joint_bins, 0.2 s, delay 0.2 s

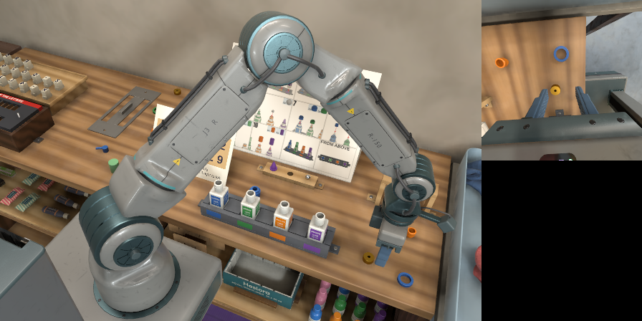R joints 34 43 -28 102 29 43 11, 358 -422 74, 0 0 -100, -100 -2 0, 50. Torso joints 527. Base. Camera -251 -364 832, 66 31 -68, 42 -91 0

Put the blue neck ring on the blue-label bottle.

134 137 130 118 130 129 126 116 128 128 128 128
